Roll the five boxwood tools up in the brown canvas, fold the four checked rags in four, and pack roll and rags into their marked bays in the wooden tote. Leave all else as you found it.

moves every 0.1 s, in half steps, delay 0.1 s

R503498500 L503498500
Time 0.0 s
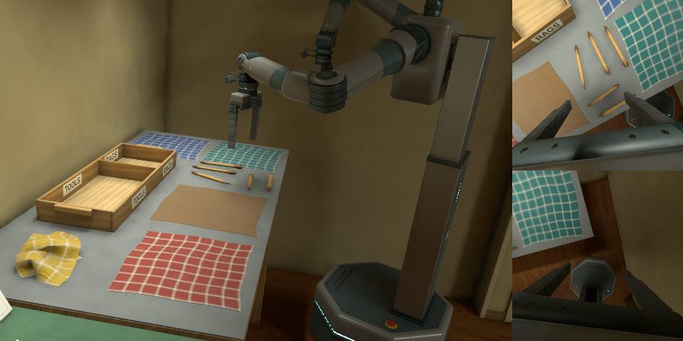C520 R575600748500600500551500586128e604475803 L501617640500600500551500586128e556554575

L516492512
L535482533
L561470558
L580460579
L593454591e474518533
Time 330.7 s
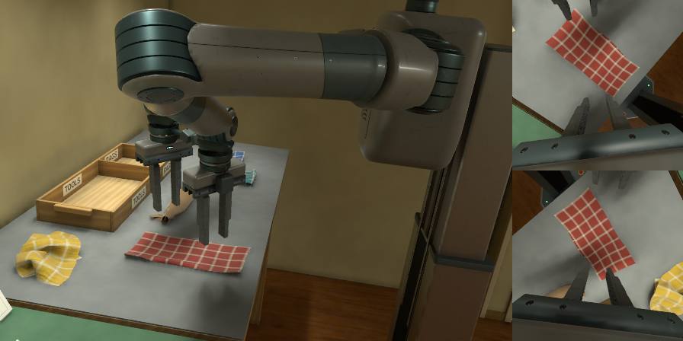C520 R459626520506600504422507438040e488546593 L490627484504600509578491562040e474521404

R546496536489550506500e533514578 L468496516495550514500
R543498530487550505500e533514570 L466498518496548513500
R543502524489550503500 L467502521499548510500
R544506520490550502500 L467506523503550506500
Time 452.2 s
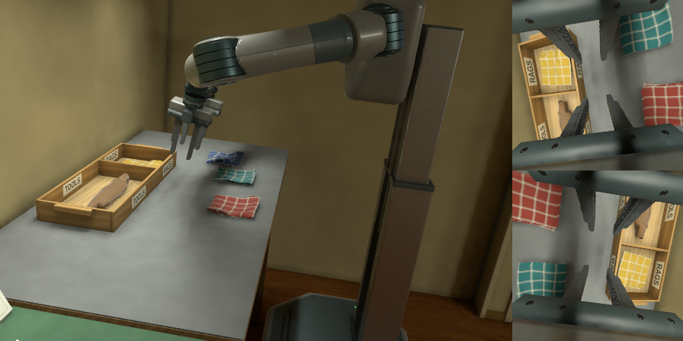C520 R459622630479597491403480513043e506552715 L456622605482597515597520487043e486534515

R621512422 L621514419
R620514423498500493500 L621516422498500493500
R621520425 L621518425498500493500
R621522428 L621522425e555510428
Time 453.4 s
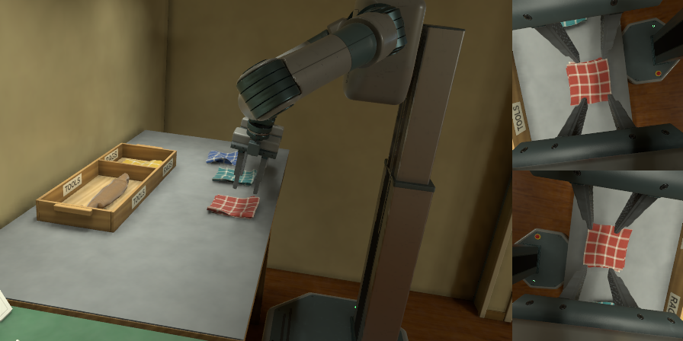C520 R512632597487599490402488513050e509572687 L508632571490598514598512487049e513541480

hold
hold
hold
hold
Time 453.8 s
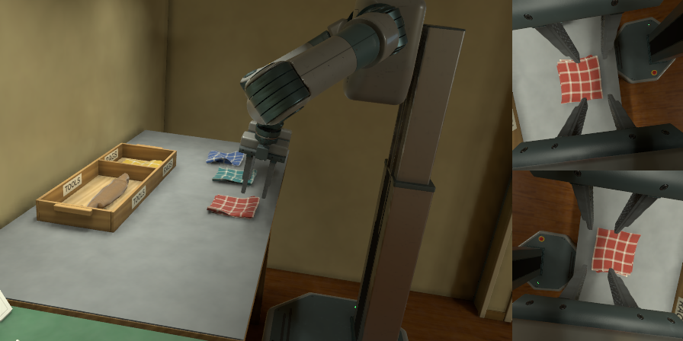C520 R516633594488599490402489514050e510574684 L513633568491599514599511487049e516541478

hold
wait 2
L502500504
hold
hold
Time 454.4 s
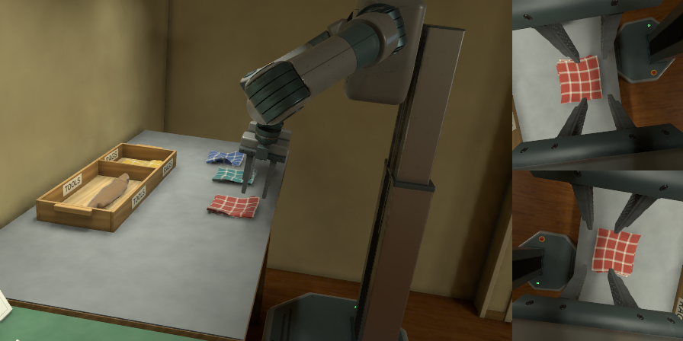C520 R516633594488599489401489513050e510574684 L513633568491599514599511487049e516541478

hold
hold
R501520501500500500497 L501518501
R500540500501500501496 L500538500500500500497
R500560500 L500558500
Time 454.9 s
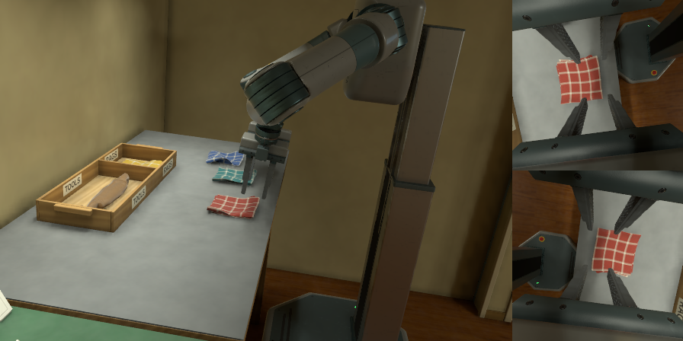C520 R516634594488599490401489513046e510574684 L513634568491599514599511487049e516542478

R499566499 L499566501e499528513
R500566500499500501500 L500564503
R501560501 L501560501
R500548503 L501548501
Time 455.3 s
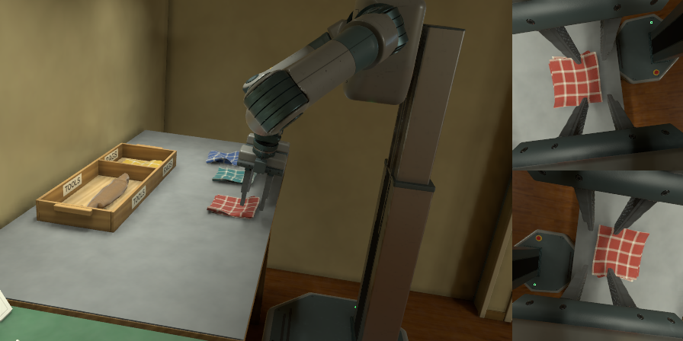C520 R516642593488599490402489513046e513577684 L512642568491599514599511487046e516546480

R503538503 L503538500
R501528501 L501526501
R501520501 L501520501
R501512501 L501512501
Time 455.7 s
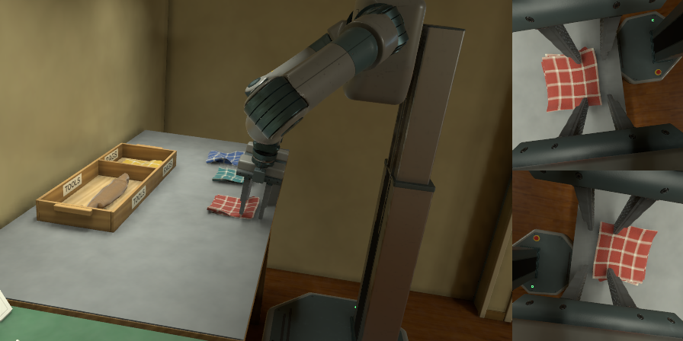C520 R516650594487599490402489513046e515580685 L512650568491599514599511487046e517549481

hold
hold
hold
R499500501501500501494 L499502501500500503494
R497500503500500503489 L496502504500500506489
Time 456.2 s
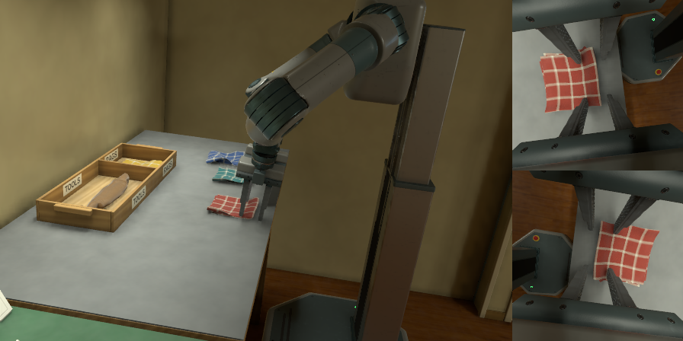C520 R516651594487599489402489513046e516581685 L512651568491599514599510487046e517550482

R494500503500500506500 L493502504
R492500503500500506494 L490500504502500507494
R492500503502500507500 L487500505503500508500
R490500502500500508493 L489500503502500510493
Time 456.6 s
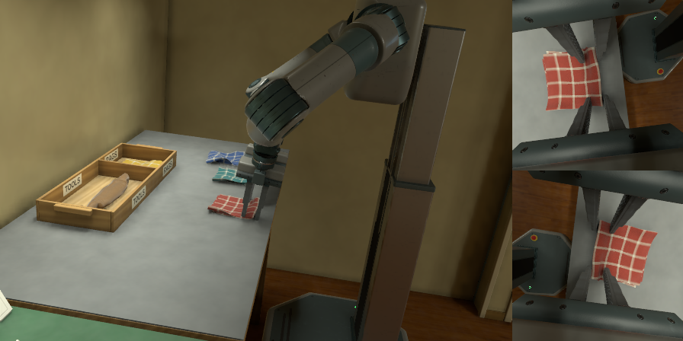C520 R515651594485598490402487513029e516581685 L512651568490599514598512487029e517550482

R489500503502500510500 L487500505502500513500
R490498502500500511494 L492500503502500513493
R490500504502500513500 L489500503503500514500
R492498503502500516493 L492500503503500517494
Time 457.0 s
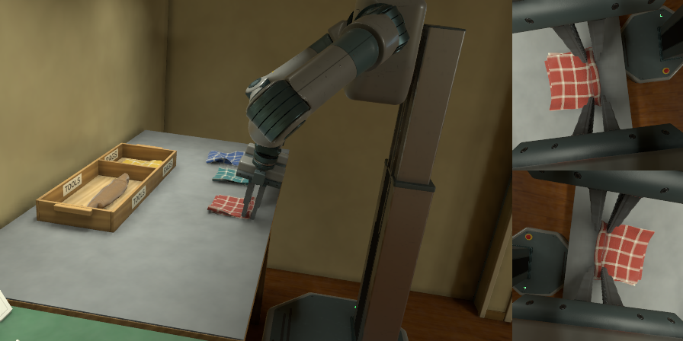C520 R514651594481598490402483513018e516581684 L510651568485598514598517487016e518551481

R492500503503500520500 L487500505503500520500
R492498503502500524495 L492500503503500523495
R492498503502500524500 L489500503502500524500
R492498503502500521500 L493500502502500521500
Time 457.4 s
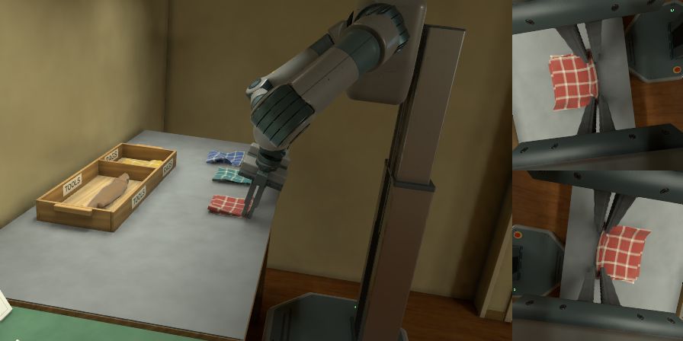C520 R512651594473596492404474513012e516581683 L509651569476596516596526487007e520553480

R493500502502500516500 L494500500502498516500
hold
L494502500502500504496
L494502500500500503500
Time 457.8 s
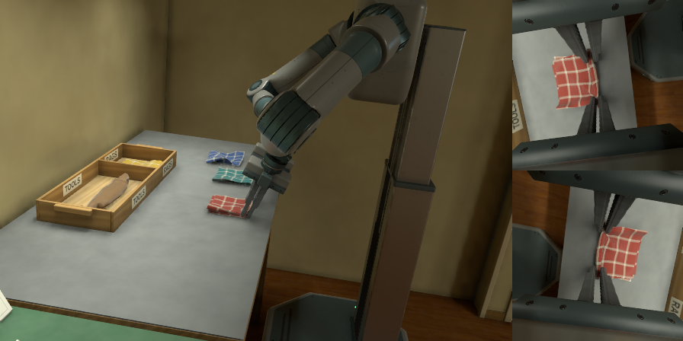C520 R512650594464593493407465512012e516582682 L508650569468593517593534488007e523556480

hold
hold
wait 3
R497496503 L499496501
R494492503 L497490500
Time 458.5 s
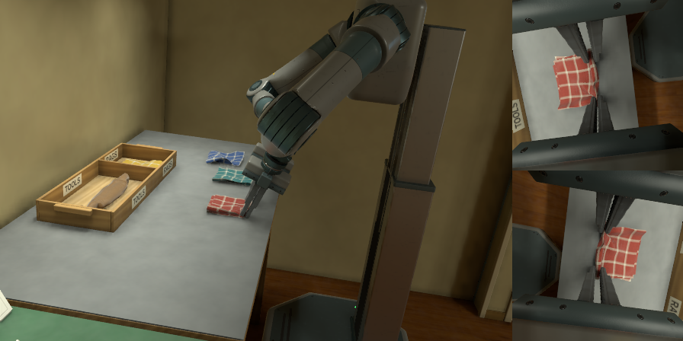C520 R511650594464593493407465512012e516582681 L508650569467593517593535488004e523556479

R493486504500500500500 L496484502
R496478504 L497478500
R496474504 L496476502499500499500
R496474504 L496474502e487480499
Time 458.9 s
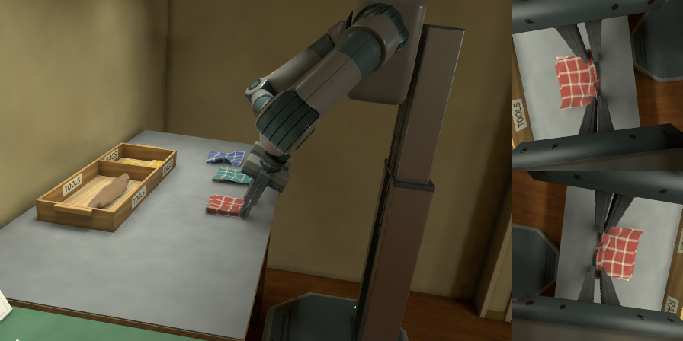C520 R510648594464593492407465512012e516581682 L507648569467593517593535488004e523555479

R494476503 L496476502
R494480503 L496480502
R497486503 L497486500
R500490503501500499500
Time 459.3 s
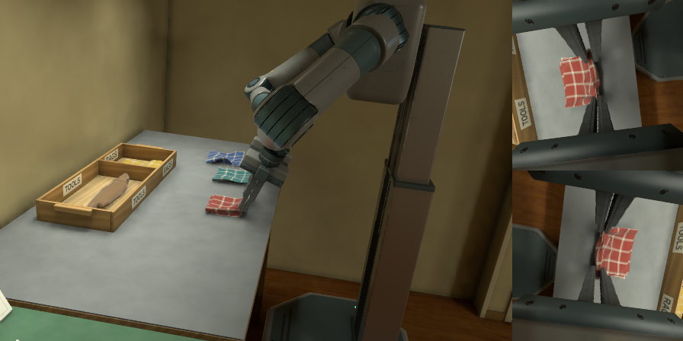C520 R509645594464593493407465512012e515580682 L506645569467593517593535487004e522553479

hold
L501496501
hold
hold
R496486504e490488502 L496486502
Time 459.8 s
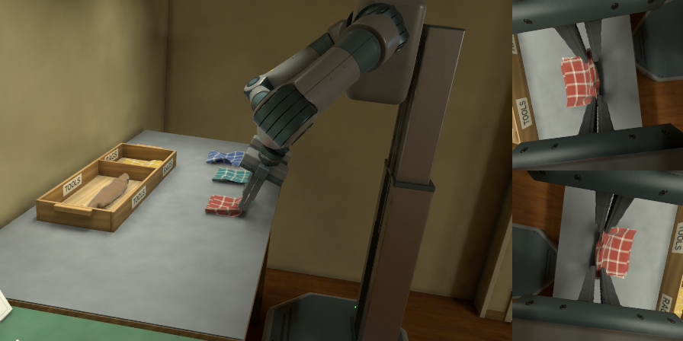C520 R509644594465593493407465512012e514579682 L506644569468593517593535488004e521552479

R490472504e484480502 L490472502
R482456505e477472503 L483456503
R478446506e476468505 L476444505
R470440508e473464508 L472438506
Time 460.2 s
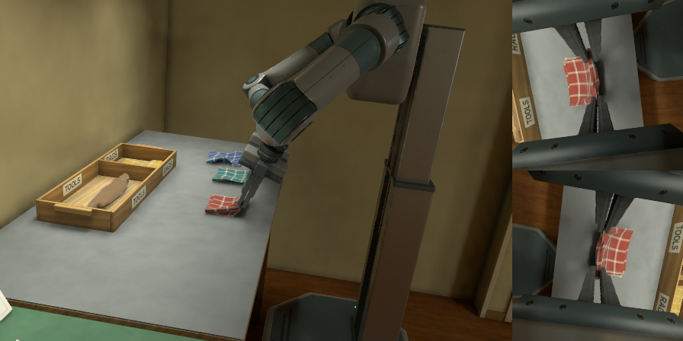C520 R508641595465593493407466512012e512577682 L504642569468593517593535488004e521550479

R469436509 L468434508
R465430511 L465430511
R459424514 L459426511
R455420515 L455422512500500500500
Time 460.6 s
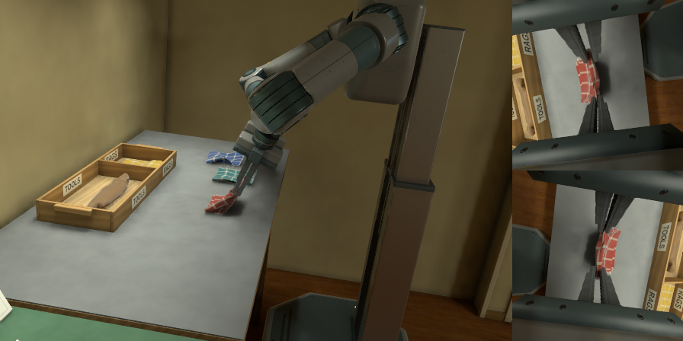C520 R503632596465593493407466512012e509571683 L500632570468593517593535488004e518545478

R454420517 L452420515
R451420520 L451420520
R451422525 L450422524e462450517
R446428537 L447426535
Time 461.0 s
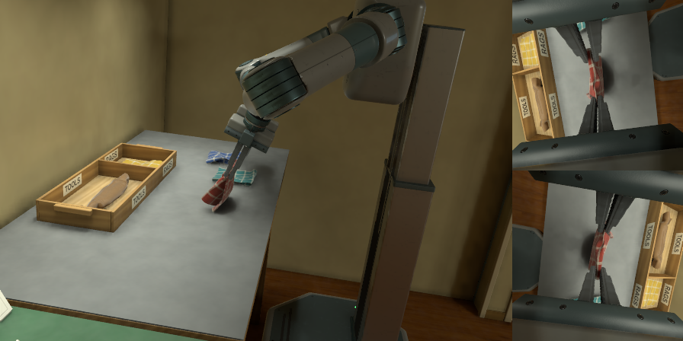C520 R496621598465593493407466512012e504564685 L492621572468593517593534488004e514538479

R443434548 L443434545
R441444562 L442444561
R441454576 L440454575
R441464585 L440462584
